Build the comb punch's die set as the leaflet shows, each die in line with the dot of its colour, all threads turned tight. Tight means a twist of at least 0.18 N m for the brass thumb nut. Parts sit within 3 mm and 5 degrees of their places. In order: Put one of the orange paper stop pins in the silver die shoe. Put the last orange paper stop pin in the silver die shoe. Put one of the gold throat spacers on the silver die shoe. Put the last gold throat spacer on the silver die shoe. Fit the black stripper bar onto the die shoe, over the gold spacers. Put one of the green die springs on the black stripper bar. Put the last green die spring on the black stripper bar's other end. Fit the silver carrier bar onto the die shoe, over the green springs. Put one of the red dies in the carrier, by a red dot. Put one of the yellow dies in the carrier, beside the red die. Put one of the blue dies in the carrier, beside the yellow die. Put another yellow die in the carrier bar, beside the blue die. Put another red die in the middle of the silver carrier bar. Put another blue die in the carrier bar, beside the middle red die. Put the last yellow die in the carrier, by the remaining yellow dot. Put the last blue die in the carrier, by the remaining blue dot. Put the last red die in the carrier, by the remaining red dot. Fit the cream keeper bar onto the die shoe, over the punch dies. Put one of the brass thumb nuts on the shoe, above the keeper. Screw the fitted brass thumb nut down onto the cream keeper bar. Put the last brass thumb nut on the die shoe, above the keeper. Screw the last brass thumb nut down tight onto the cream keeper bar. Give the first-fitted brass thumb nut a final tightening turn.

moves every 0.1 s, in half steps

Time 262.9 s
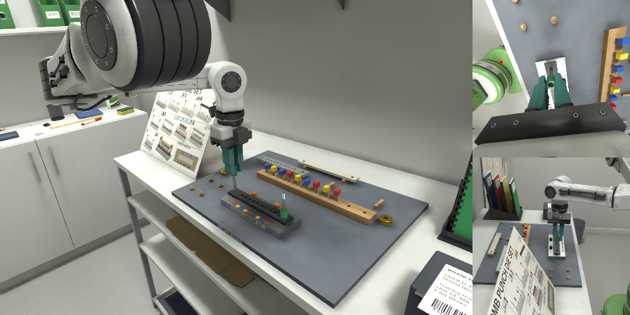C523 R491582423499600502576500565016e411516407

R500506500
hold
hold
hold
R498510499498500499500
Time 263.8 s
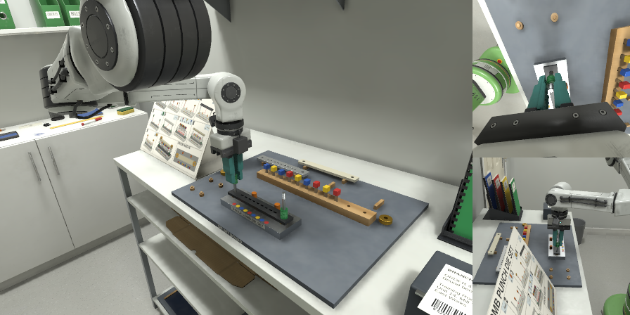C523 R491589423500600500576500565016e411520405

R500534500
R500524500
R500514500500500500512
R500506500
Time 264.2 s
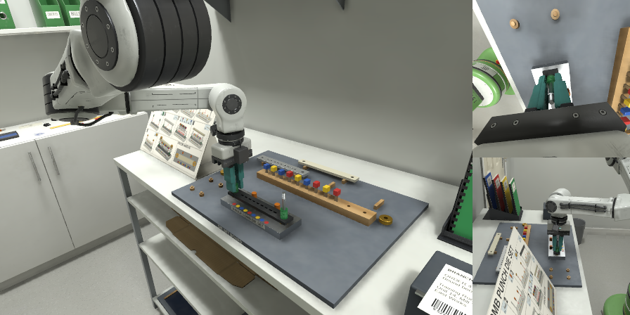C523 R491595423500600500576500565016e412523404

hold
hold
hold
hold
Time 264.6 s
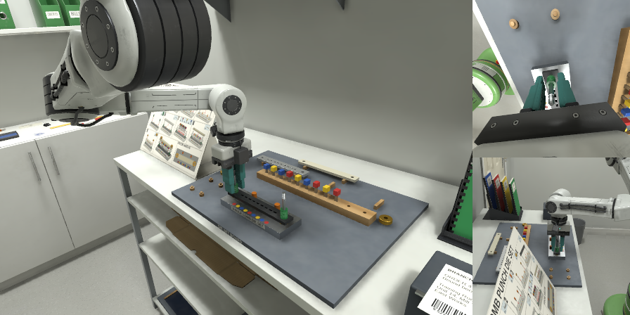C523 R491595423500600500576500565028e412524404

hold
hold
R500474500500500500522
R500448500
R500422500
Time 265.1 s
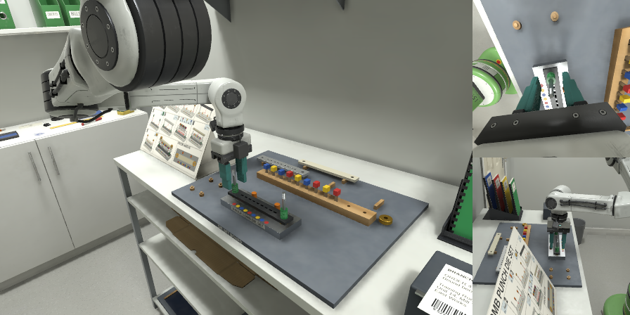C523 R491590424500600500576500565046e411521405

R502412501
R506422507
R515444518e513464522
R532472542e534476536
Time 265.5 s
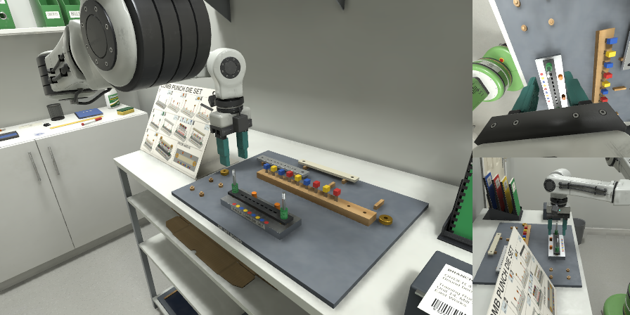C523 R493574425500600501576500565050e412512408

R549496565
R558516579
R561526582
R561534582
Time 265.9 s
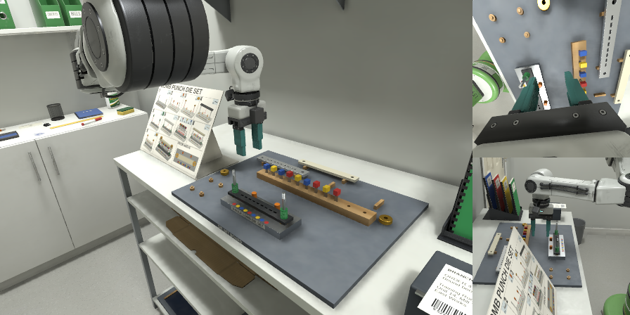C523 R504576441500600500576500565050e425513418

R560540580e573516538
R558544579e577514535
R558546579
R557546577
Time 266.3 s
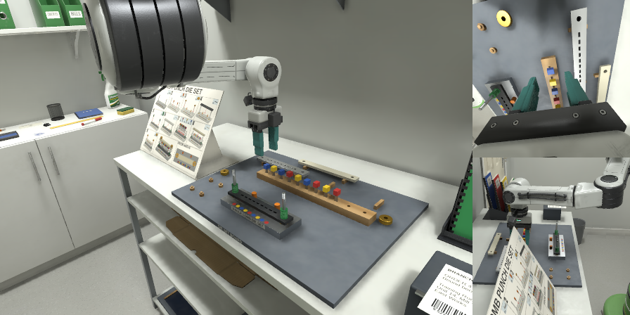C523 R517585458500600499576501565050e442517426

R551546570
R538540552
R525530535
R512516519
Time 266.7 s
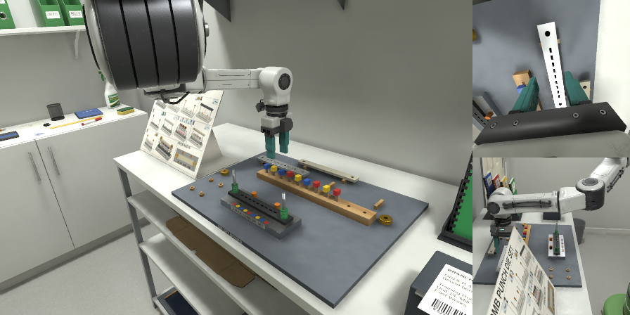C523 R526593470500600500576500566050e455521429

hold
hold
hold
R508512490
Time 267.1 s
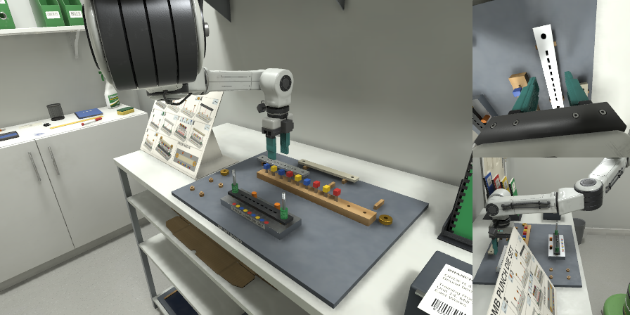C523 R526594471500600500576500565050e456521429

R514526484
R511538487e511514498
R503540497500500500460
R501526498500500500460
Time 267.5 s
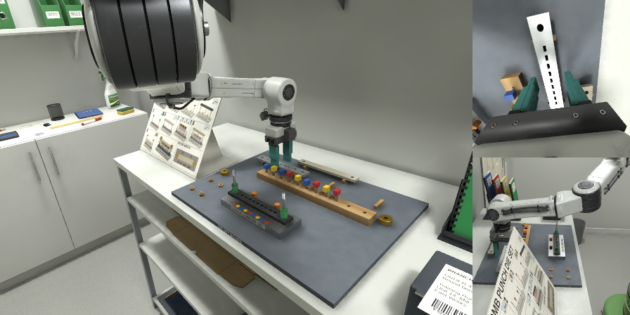C523 R528601469500600500576500566050e458524428

R501510498500500500460
hold
R499500502500500500460
R500500500500500500464
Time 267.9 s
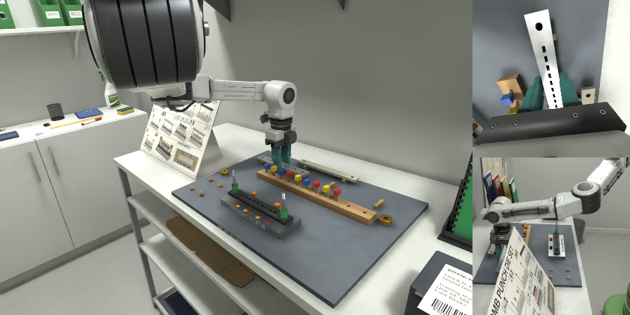C523 R528602469500600500576500566030e458525428

hold
hold
hold
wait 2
R498478495
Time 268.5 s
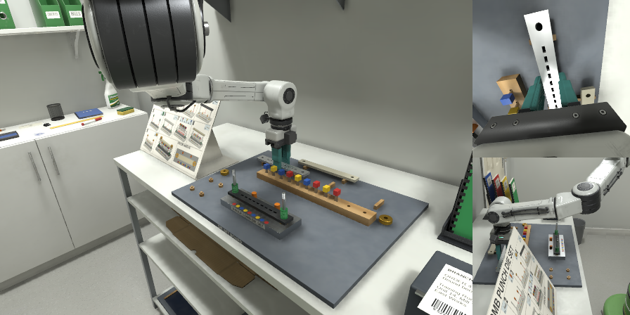C523 R528602468500600500576500565029e458525428

R496454488
R488436470
R478432445
R471436428e441468493
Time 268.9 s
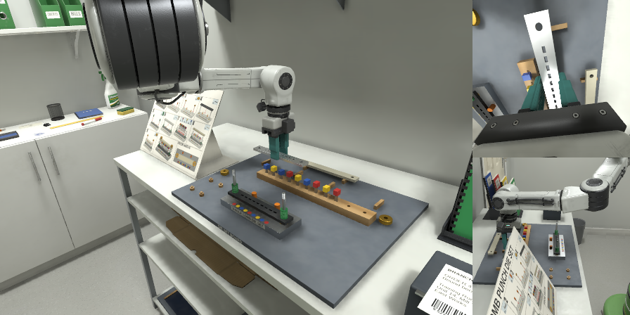C523 R525589460500600501576499566029e451520428

R469446416e440472489
R466458408e444484484
R464464406e443486481
R464470406
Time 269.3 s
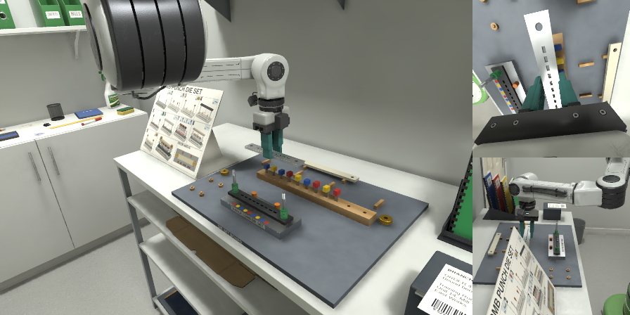C523 R518580441500600501576499565029e438516425

R465476404
R464482401
R463486403
R464494406
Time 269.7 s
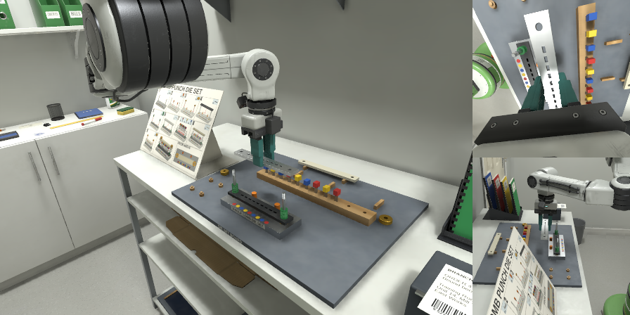C523 R510577420500600501576499565029e428516420

R467500411e469504480
R476508432e478504485
R484516456
R493512478
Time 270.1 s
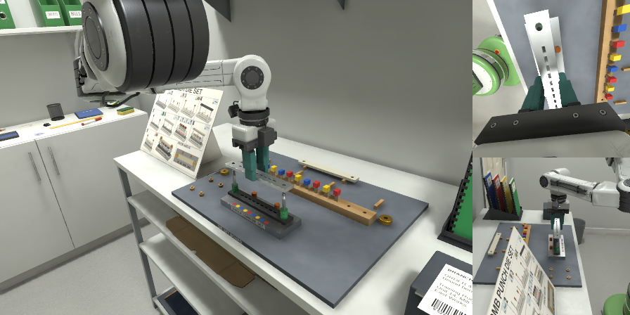C523 R505579407500600500576500566029e423517416

hold
hold
hold
R500500500499500504500
R500502500498500512500
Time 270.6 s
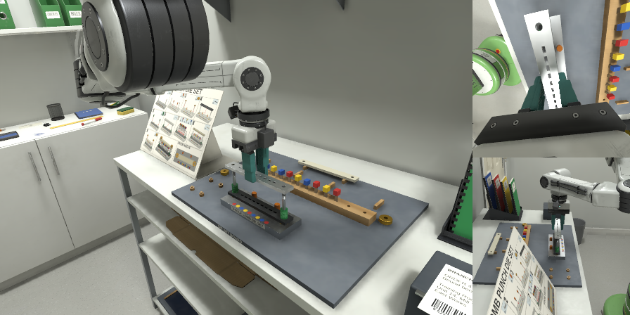C523 R505579407499600500576501566029e424517416

R500504500500500513500
R500506500
R500506500
R500506500
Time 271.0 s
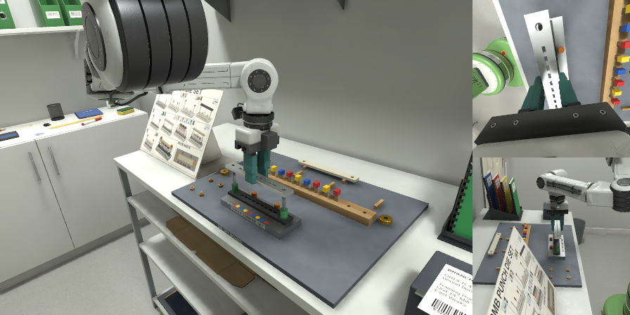C523 R505580407493600500575505566029e427517419

R500506500
R500506500
R500506500
R500506500
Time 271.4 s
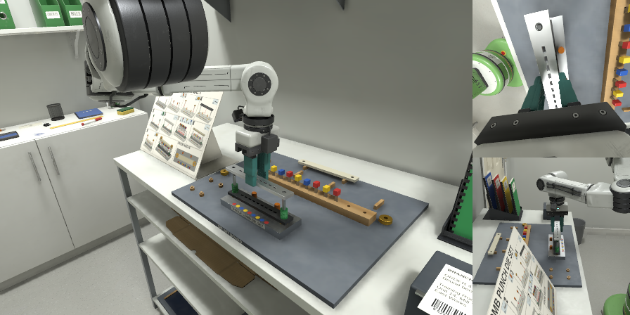C523 R505582407493600499575505566029e427518419

R500504500
R501504498
R501506498
R500508500
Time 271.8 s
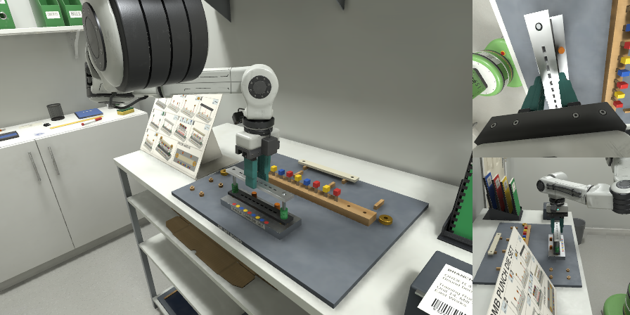C523 R505583407493600500575505566029e427519418

R500510500
R500510500
R500510500
R500510500500500496500
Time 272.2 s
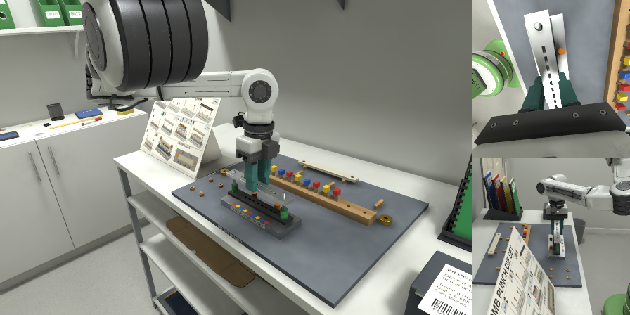C523 R505586407493600500575505565029e427520418

R500508500501500492500
R500508500502500490500
R500508500501500492500
R498510499
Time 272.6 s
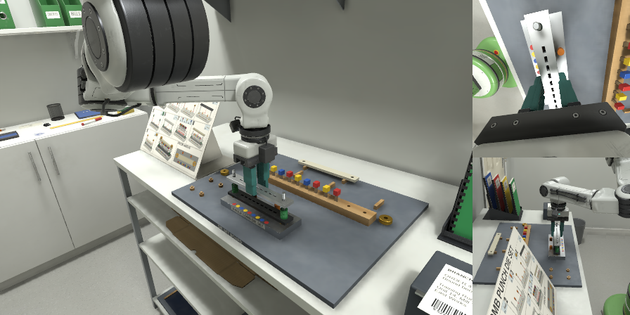C523 R505588407500600500576500565029e423522415

R499510497
R500510500
R500510500
R500510500
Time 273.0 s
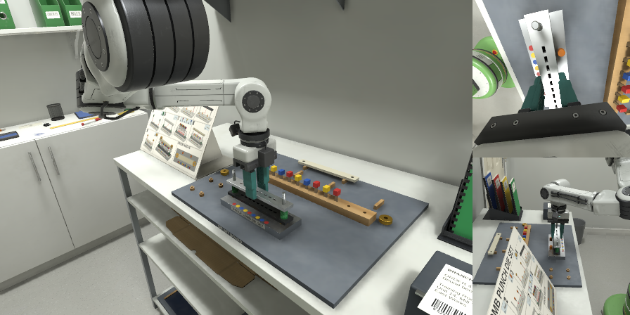C523 R505591407500600500576500565029e423524414

R500508500500500500512
hold
hold
hold
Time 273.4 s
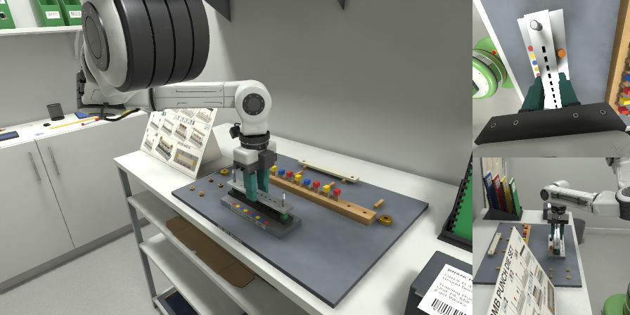C523 R505592407500600500576500566032e423524414

hold
hold
hold
hold
R500480500500500500493
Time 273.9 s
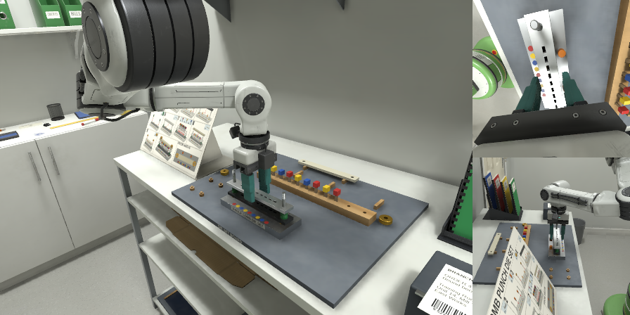C523 R505591407500600500576500566041e423524414

R502462501
R510460512
R523470525
R542482548
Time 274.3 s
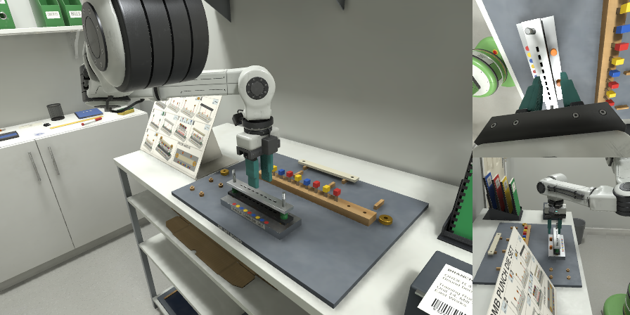C523 R508584411500600500576500566034e425520417

R557496566
R565506573
R564512575
R563518572
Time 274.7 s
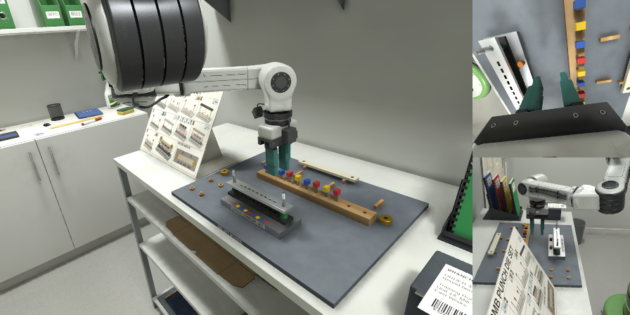C523 R522585427500600499576501565034e438521424

R559520566e562502523
R545520551
R528518534
R513510516
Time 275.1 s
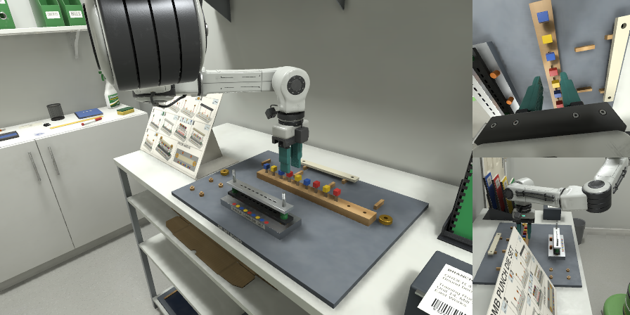C523 R530589437500600499576501566034e449522427

hold
R500500500
hold
R500502500
R500508500
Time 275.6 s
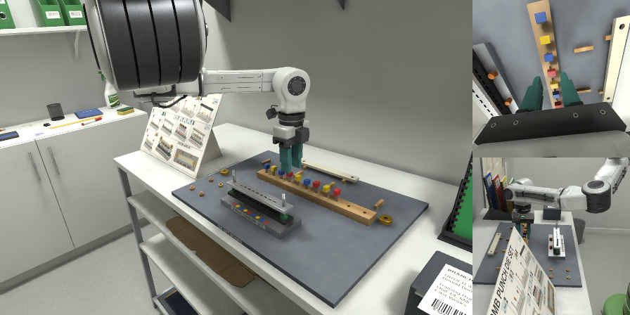C523 R531590437500600500576500565034e449522427

R500516500
R500522500
R500524500500500500466
R501518498
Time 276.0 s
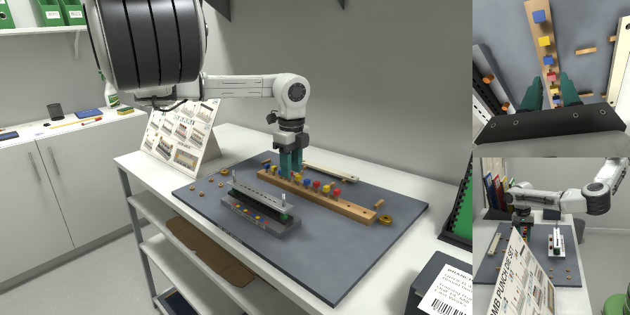C523 R531594437500600500576500565034e449524426

R501508498
R500502500
hold
hold
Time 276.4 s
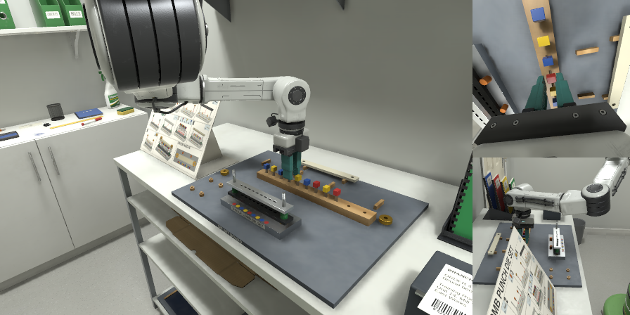C523 R531595437500600500576500565016e450525426

hold
hold
hold
R500476500
R497454497
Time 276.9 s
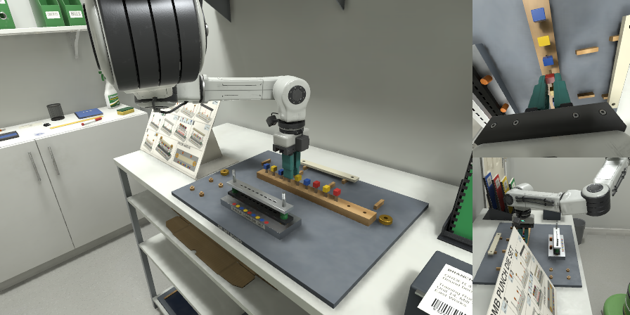C523 R531594437500600500576500565015e449524426

R483438489
R465434479e462460499
R444440467
R427452456
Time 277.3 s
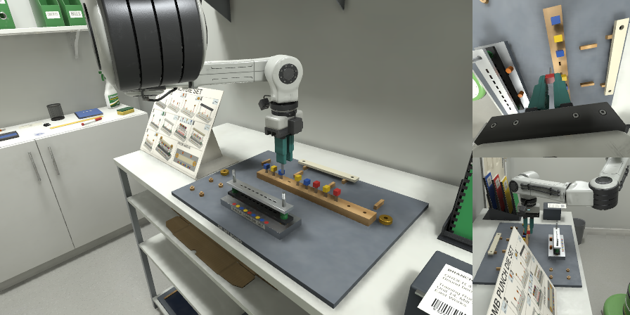C523 R524580433500600500576500565015e441517426

R418466451
R414478449
R414492449e415490452
R419502453e423494448
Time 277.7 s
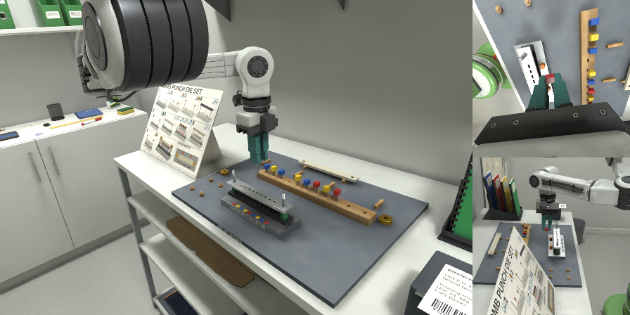C523 R506575422500600500576499566015e423514417

R442514466e445502458
R467520479
R485516490
hold
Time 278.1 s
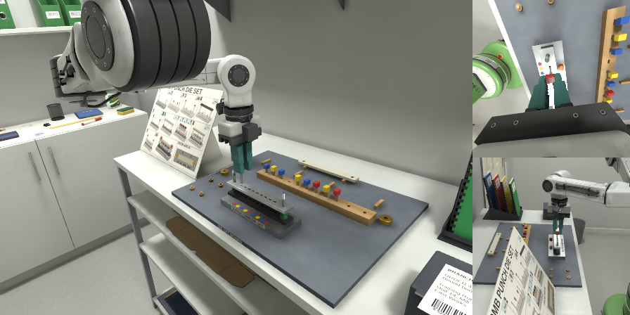C523 R497579417500600500576500565015e415515410

hold
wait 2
R500502500
R500506500
R500508500
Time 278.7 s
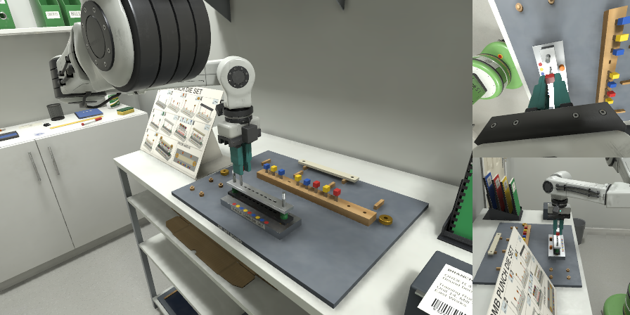C523 R497579417500600500576500565015e415516410

R500510500
R500510500
R500510500
R500510500
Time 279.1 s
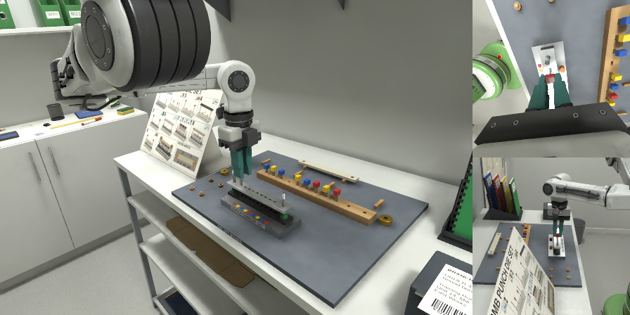C523 R497582417500600500576500565015e415517410

R500510500
R500510500
R501510498
R501510498
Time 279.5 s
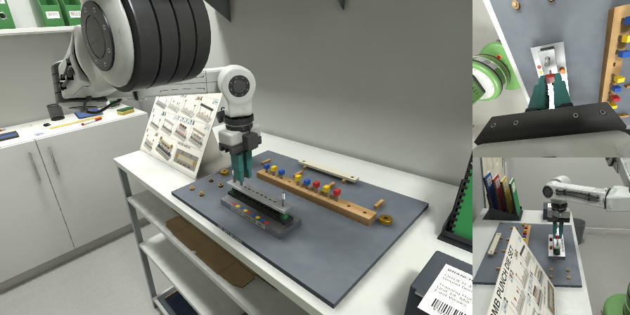C523 R497584417500600500576500565015e415519409

R500510500
R500512500
R500512500
R500510500
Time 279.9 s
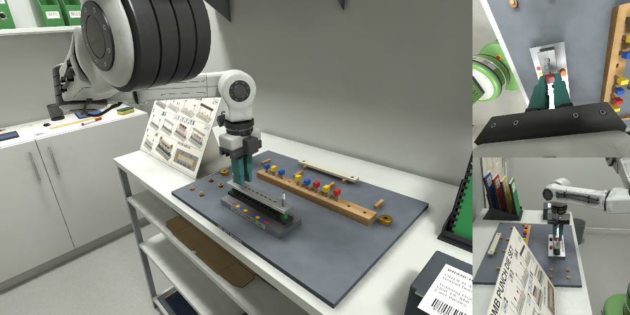C523 R497587417500600500576500565015e415520409

R500510500
R500510500
R500508500500500500511
hold
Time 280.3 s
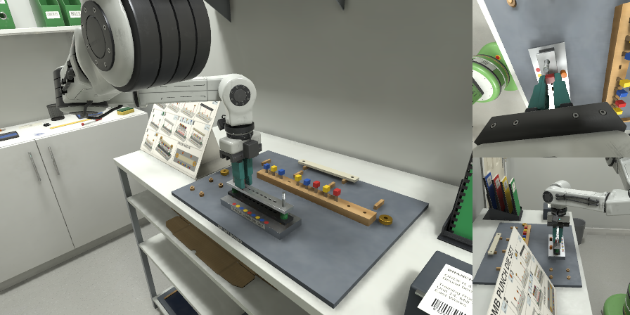C523 R497589417500600500576500565015e415521409

hold
hold
hold
hold
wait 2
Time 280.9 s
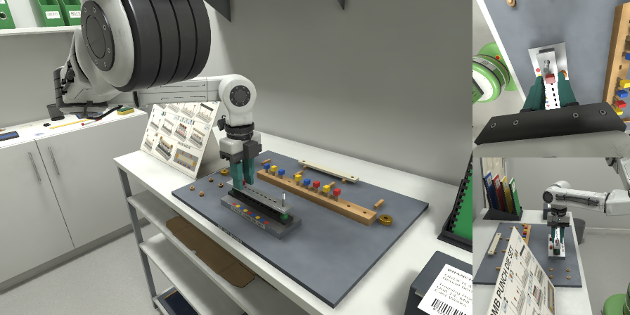C523 R497589417500600500576500565026e415521409

R500478500500500500508
R502460501
R509458510
R521470525
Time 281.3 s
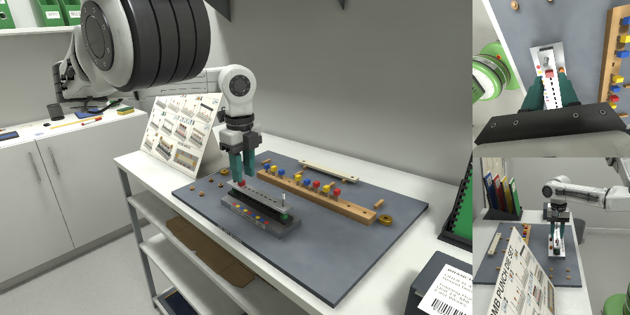C523 R498583418500600500576500565034e416518410

R537488550
R551502570
R561516578
R562522580e568506540
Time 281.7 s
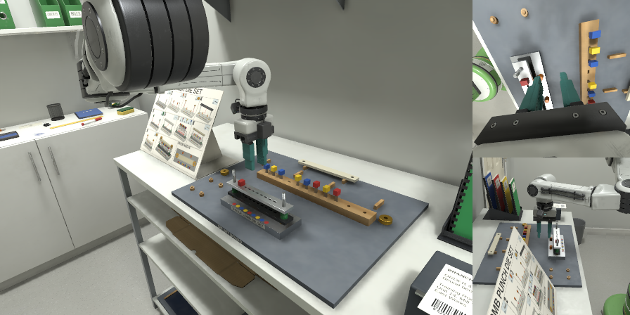C523 R508582431500600499576501565034e427518418

R561528578e568506536
R555530571
R542528554
R527522536
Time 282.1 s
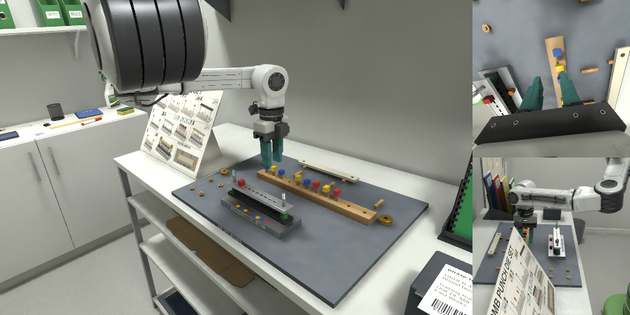C523 R519588446500600499576501565034e440520425

R512512519
hold
hold
hold
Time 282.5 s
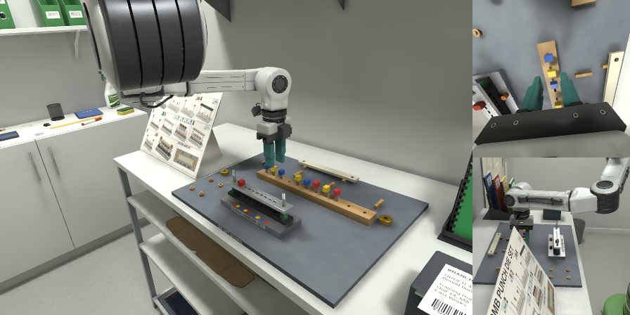C523 R521590448500600500576500565034e442521425

R501508498
R501518498
R500524500
R500524500500500500466
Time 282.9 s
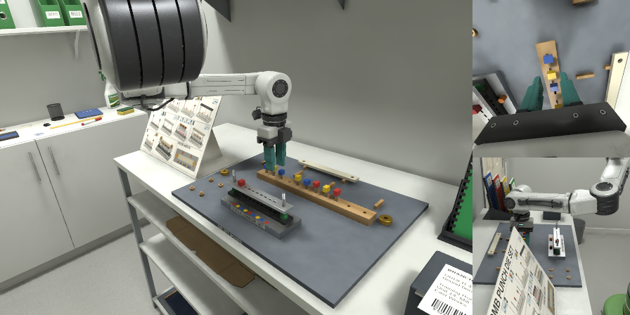C523 R521593448500600500576500565034e443523425

R500516500
R500508500
hold
hold
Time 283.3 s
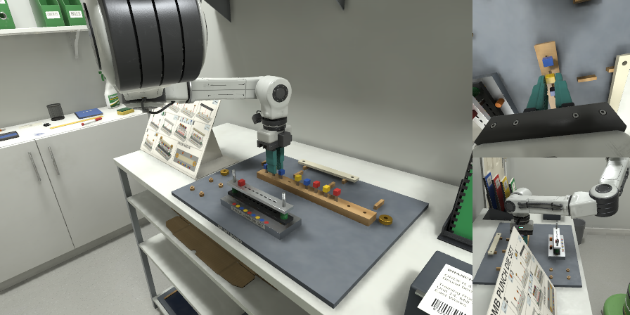C523 R521596448500600500576500565016e443524424

hold
hold
R500476500
R499448497
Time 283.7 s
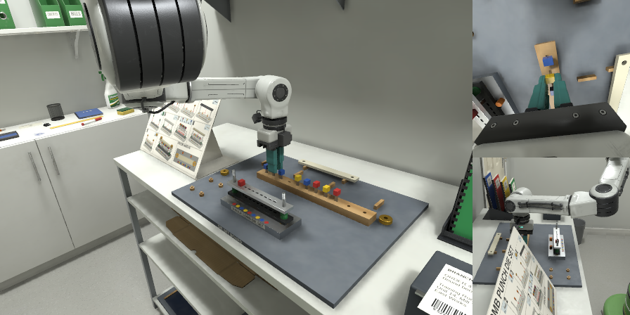C523 R521594448500600500576500565015e443524424

R490422486e483454506
R483408472
R470412455
R461424439
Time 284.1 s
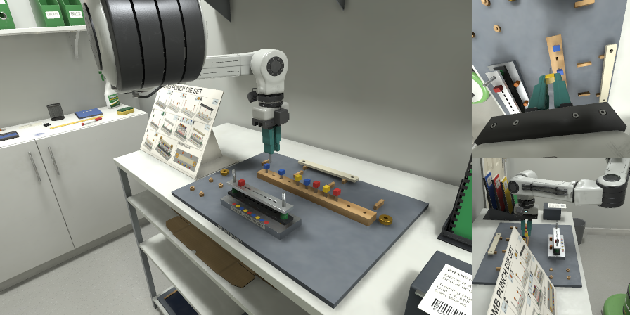C523 R517576443500600500576500565015e437514424

R453438425
R450452417e444476473
R445476412e440484467
R445500413
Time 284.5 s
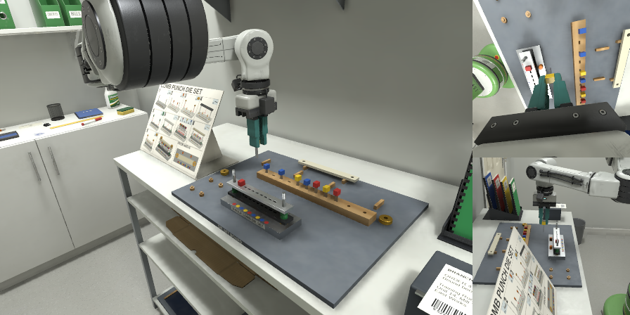C523 R507566426500600501576500565015e424509419

R456532428
R470556448
R484558473
R493546491
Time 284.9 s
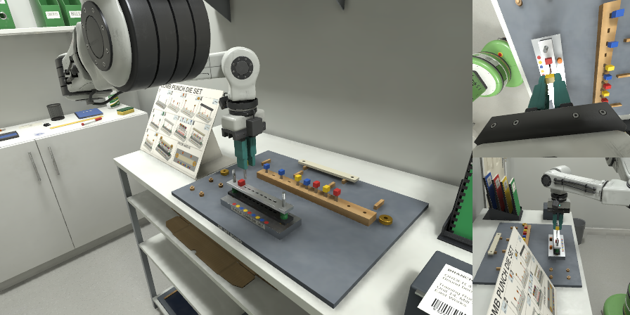C523 R499576414500600500576500565015e417516412

R498526499
hold
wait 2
R501500498
R500502500
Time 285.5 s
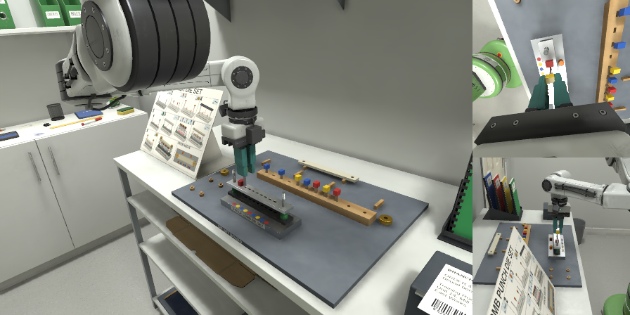C523 R499579414500600500576500565015e417517411

R500506500
R500508500
R500510500
R500510500
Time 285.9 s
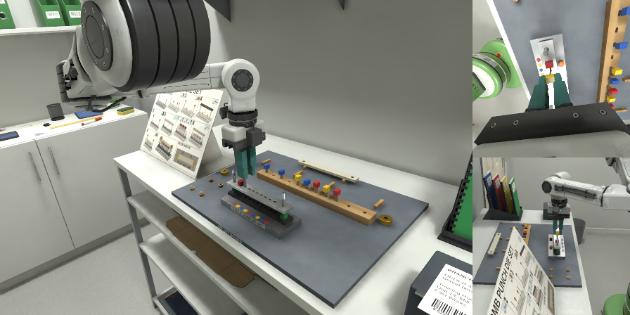C523 R499581414500600500576500565015e417518411

R500510500
R500510500
R501510498
R501510498
